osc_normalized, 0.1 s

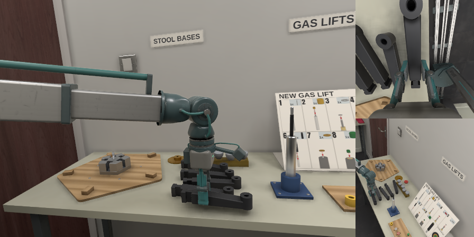R -18 -786 39, 0 0 -100, -81 59 0, 27. Base. Camera -498 -563 343, 93 -32 -17, -33 -94 -7

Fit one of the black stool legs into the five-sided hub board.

[0.048, 0.033, 0.107, 0.001, -0.001, -0.077, 0.97, 0.000, 0.000, 0.000]
